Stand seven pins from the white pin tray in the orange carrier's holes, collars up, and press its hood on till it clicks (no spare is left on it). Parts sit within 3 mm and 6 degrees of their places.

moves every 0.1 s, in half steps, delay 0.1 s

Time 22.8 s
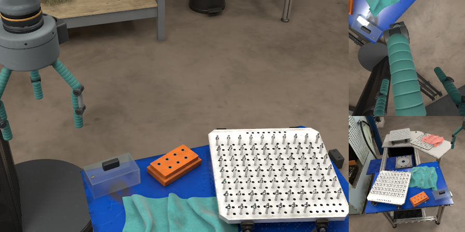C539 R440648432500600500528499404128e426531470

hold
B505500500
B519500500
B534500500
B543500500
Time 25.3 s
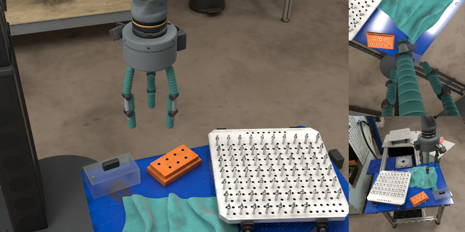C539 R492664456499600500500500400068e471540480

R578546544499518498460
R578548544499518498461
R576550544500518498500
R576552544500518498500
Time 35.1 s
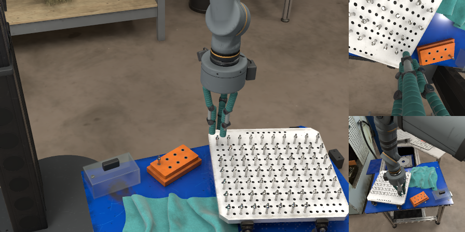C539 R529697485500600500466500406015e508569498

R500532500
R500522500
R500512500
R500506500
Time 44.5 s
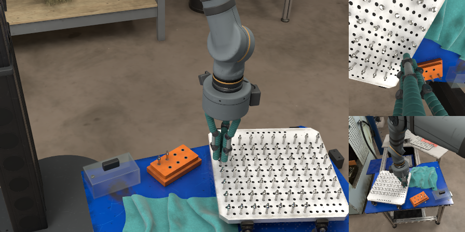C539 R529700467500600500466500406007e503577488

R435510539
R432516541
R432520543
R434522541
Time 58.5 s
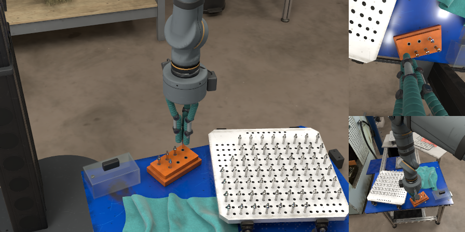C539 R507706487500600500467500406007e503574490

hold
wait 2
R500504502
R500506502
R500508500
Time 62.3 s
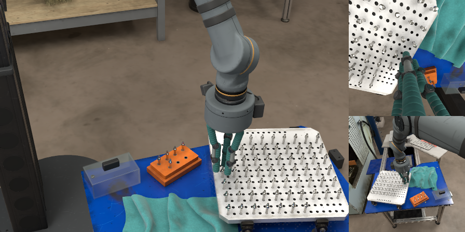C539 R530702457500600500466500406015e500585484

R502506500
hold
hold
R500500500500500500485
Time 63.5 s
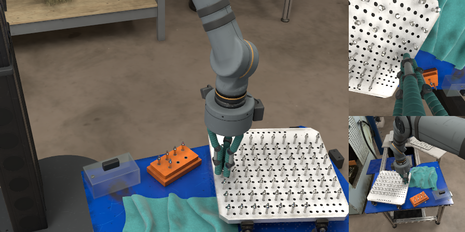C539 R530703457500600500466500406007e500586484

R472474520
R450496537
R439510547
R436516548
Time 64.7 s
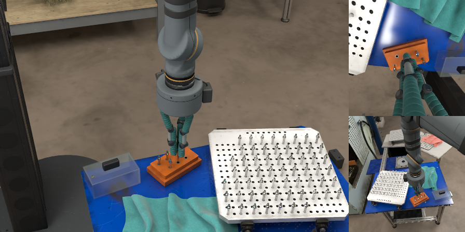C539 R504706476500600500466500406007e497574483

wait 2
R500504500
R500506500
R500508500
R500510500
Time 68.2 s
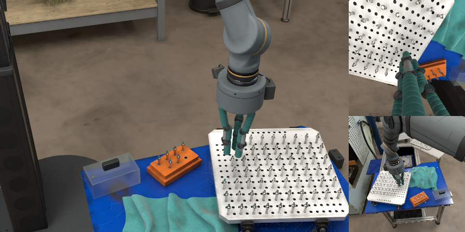C539 R536697467500600500466500406015e506579491

R500534500
R500534500
R500522500
R500512500
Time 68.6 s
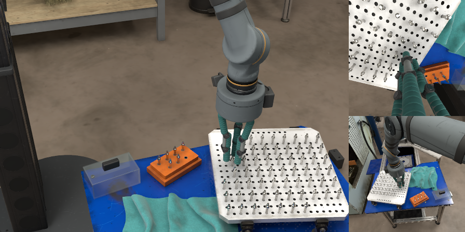C539 R536703467500600500466500406015e506584491

R500506500
hold
hold
hold
R500500500500500500485
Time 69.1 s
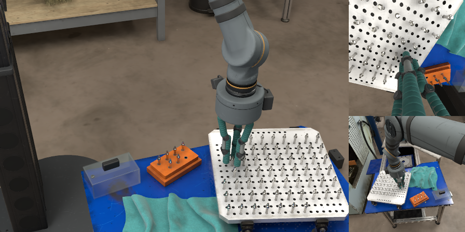C539 R536704467500600500466500406015e506586491

hold
hold
hold
hold
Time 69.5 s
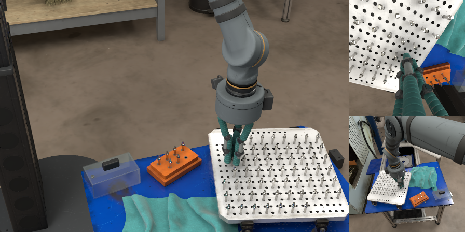C539 R536704467500600500466500406007e506586491

hold
R500496500
R500478500
R493464502
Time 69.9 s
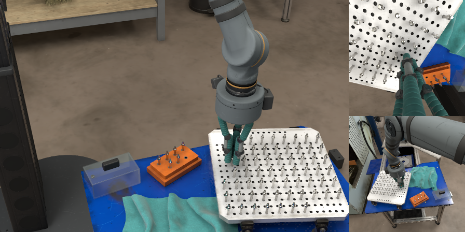C539 R536703467500600500466500406007e506585491

R460474519
R425496537
R408514547
R406522547
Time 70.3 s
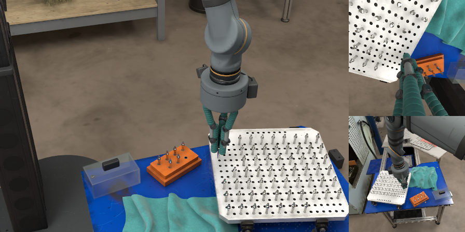C539 R525700472501600499466500406007e504575490

R420528540
R441528531
R467522518
R486512507
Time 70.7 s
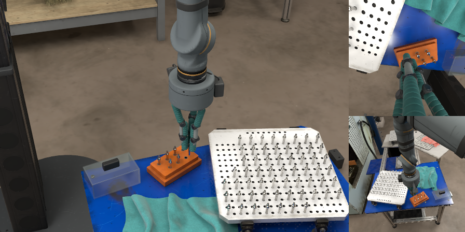C539 R510705479500600500466500406007e501573488

R498504501
hold
R500500500
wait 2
R500504500
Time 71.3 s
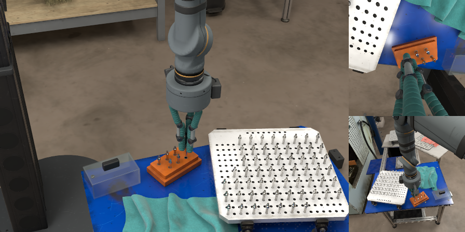C539 R509706480500600500466500406007e501575487

R500506500
R500506500
R500508500
R500510500
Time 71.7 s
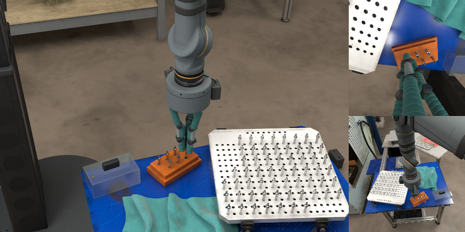C539 R509707480500600500466500406007e501576487

R500510500
R500510500
R500512500
R500512500
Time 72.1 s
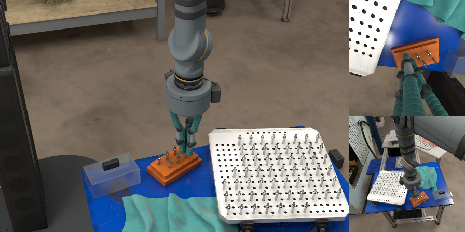C539 R509710480500600500466500406007e502578487

R500508500
hold
hold
R500500500500500500510
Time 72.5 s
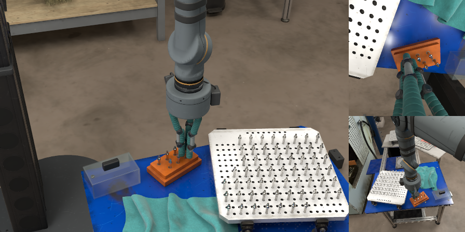C539 R509711480500600500466500406007e502579487

R500500500500500500508
hold
hold
R500492500
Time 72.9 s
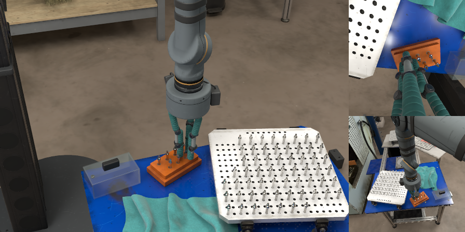C539 R509711480500600500466500406015e502579487

R500470500
R488454497500502500525
R463456491500506500500
R440466483500510500500
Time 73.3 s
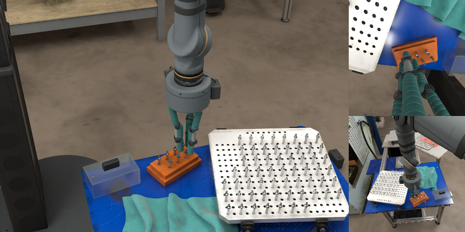C539 R509706480500600500466500406016e501574487

R423476479502512500500
R411482476502512500500
R403488474500512500500
R402490473500514500500
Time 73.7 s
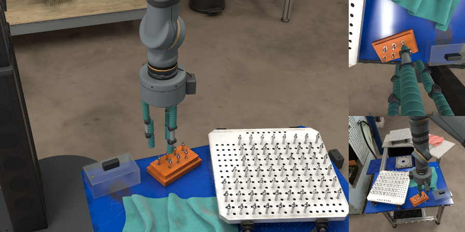C539 R493700475501600500458500409040e490567479

R403494474501514502500
R405496474500512502500e425498444
R423500479500512500500e434502449
R444504486500514500500e451506465
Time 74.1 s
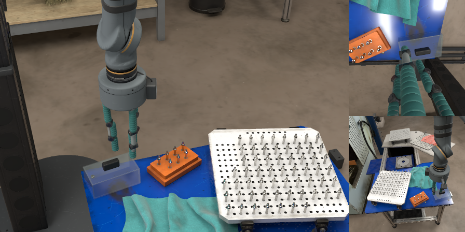C539 R472698470501600500450500413040e473565466

R471504493e472502487
hold
hold
hold
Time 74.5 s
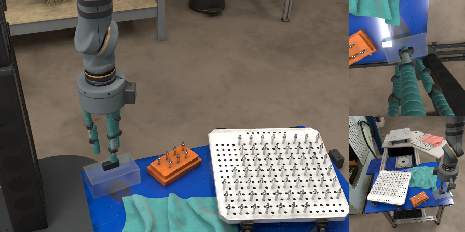C539 R464699467501600500445500417040e465566462

R499518498
R499536498
R499538498
R500530498
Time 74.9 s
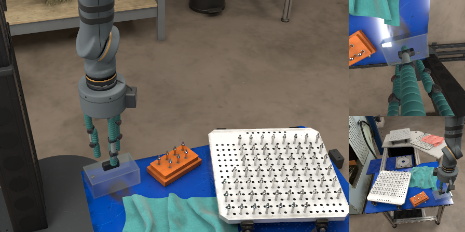C539 R464703467501600500445500417040e466570461

R500520500
R500512502
R500506500
hold
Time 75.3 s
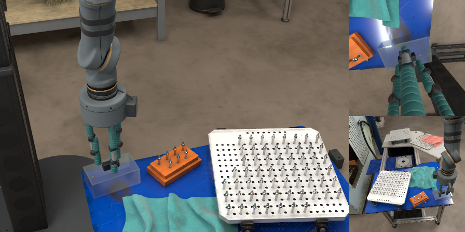C539 R464707467500600500445500417040e466575460

hold
R500500500500500500460
hold
hold
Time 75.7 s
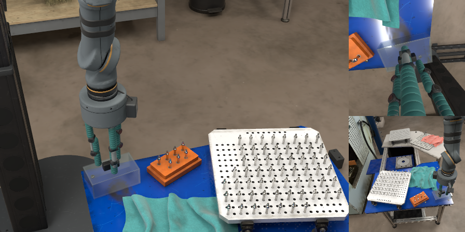C539 R464708467500600500445500417038e466575460

hold
hold
hold
hold
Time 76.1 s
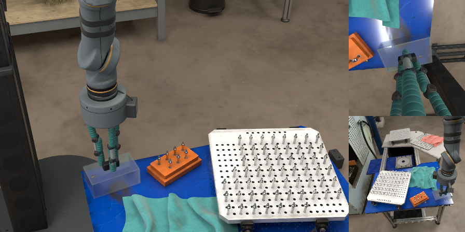C539 R464708467500600500445500417023e466575460

hold
R500494500
R500470500
R502444500
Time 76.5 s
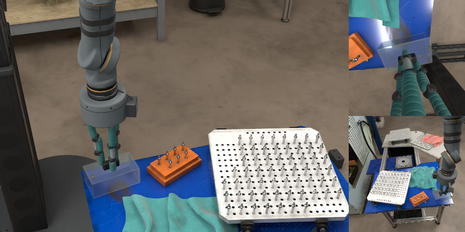C539 R464707467500600500445500417022e466575460

R513436505502494500500
R530442512502488500500
R557454518500486500500
R578464526500488502500
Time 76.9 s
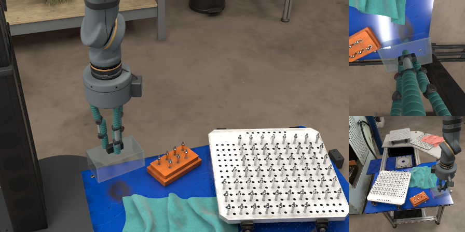C539 R468694469501600500449500414022e468562464

R590476529500488502500
R592486527500486500500
R590496527500486498500
R586502526500486498500
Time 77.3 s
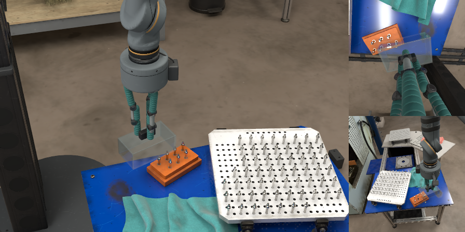C539 R488689475500600500458500409022e483557477

R569510521500486500500
R548516516498488500500
R523512508499492498500
hold
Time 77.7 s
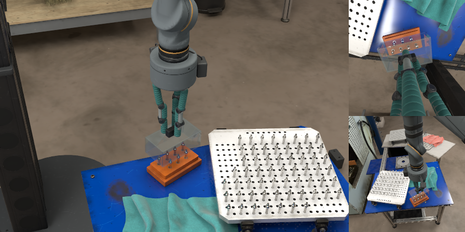C539 R501692479500600500467500406022e494559486

hold
hold
R498516500
R498534500
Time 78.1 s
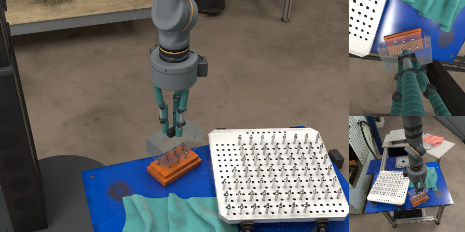C539 R501692479500600500468500405022e495560486

R498538500
R498530500
R500522502
R500518500
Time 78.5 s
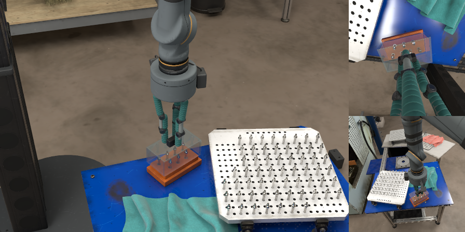C539 R501700479500600500468500405022e496566484

R500516500
R498516500
R500514500
R498514500
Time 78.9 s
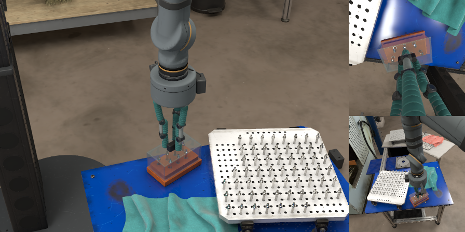C539 R501703479501600500468500405022e497570483

R498518500
R498522500
hold
R498518500
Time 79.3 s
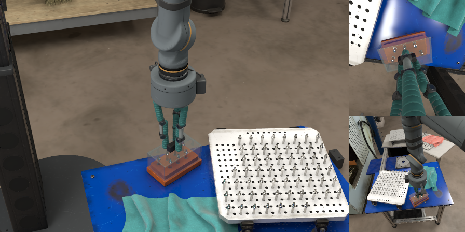C539 R501703479501600499468500405022e497571483

R498508500
R498498500
R498496500
hold
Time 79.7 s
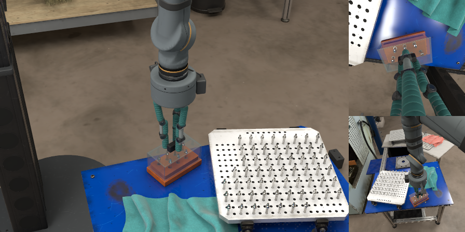C539 R501703479501600499468500405022e497571483

hold
R498498500
R498500500501500502518
hold
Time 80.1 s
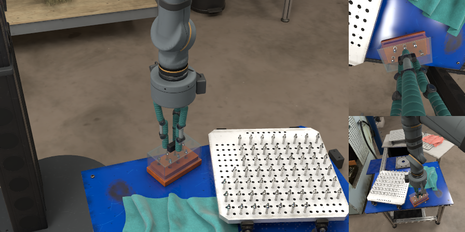C539 R501703479501600500468500405022e497571483

R498500500
hold
hold
hold
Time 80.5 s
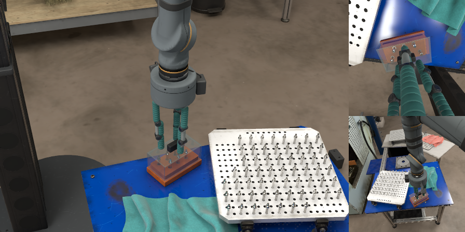C539 R501703479500600500468500405040e497571483

R500496500
R500478500
R500454500500500500515
R500428500
R500412500500500500526
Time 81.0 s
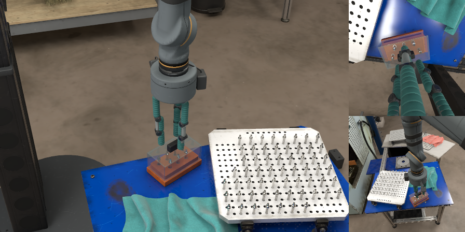C539 R501698479500600500468500405040e496566484

R500410500
R500420502
R500436502
R500454500
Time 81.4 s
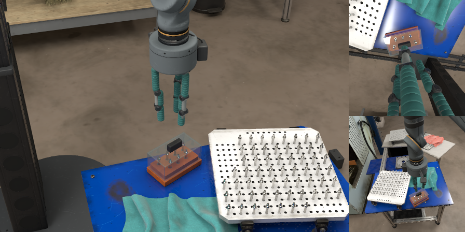C539 R501679479501600499468500405042e491548490

R500476500
R500494500
hold
hold
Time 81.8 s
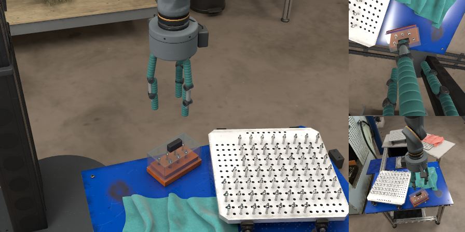C539 R501673479500600500468500405066e488543492

hold
hold
hold
hold
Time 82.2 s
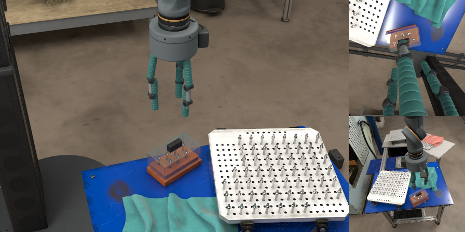C539 R501673479500600500468500405066e488543492

hold
hold
hold
hold
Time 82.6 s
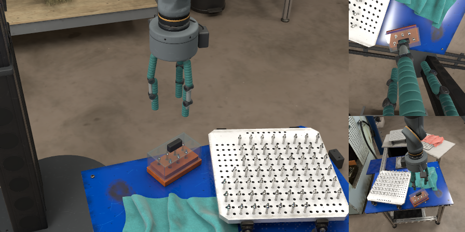C539 R501673479500600500468500405066e488543492

done
